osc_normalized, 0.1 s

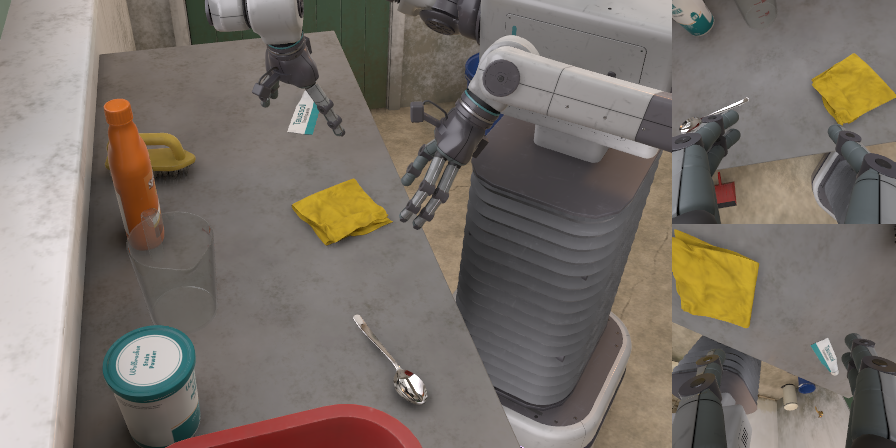R 444 -350 150, -30 -6 -95, -4 -100 7, 126, tips 0 -75 146, 12 74 147, -12 74 147. L 534 -87 141, 40 -37 -84, -83 -53 -16, 99, tips 0 58 146, 12 -57 147, -12 -57 147. Camera 1332 312 843, -63 -42 -65, -55 83 -1

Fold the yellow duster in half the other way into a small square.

done
